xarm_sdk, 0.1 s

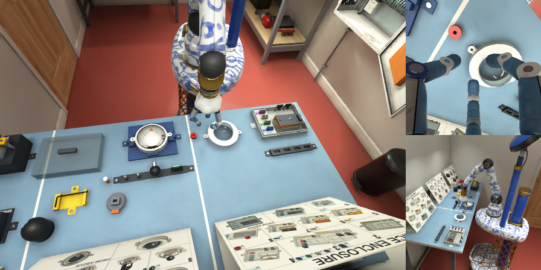R 397 31 951, -1 1 -100, -34 94 1, 40, tips 0 -28 147, 24 14 147, -24 14 147. Base. Camera 846 -11 1542, -55 4 -84, -1 100 6
arm.set_servo_cartesian([397.1, 30.6, 951.3, 179.2, 0.0, -160.2])
arm.set_gripper_position(239)
arm.move_thumb(0.0, -27.9, 146.7)
arm.move_index(24.3, 14.0, 146.6)
arm.move_middle(-24.1, 14.1, 146.8)
base.move(0.0, 0.0, 0.0)

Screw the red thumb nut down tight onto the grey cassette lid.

arm.set_servo_cartesian([407.2, -9.6, 917.1, 179.9, -0.3, -150.2])
arm.set_gripper_position(240)
arm.move_thumb(0.0, -27.6, 146.9)
arm.move_index(24.3, 14.2, 146.6)
arm.move_middle(-23.9, 14.4, 146.4)
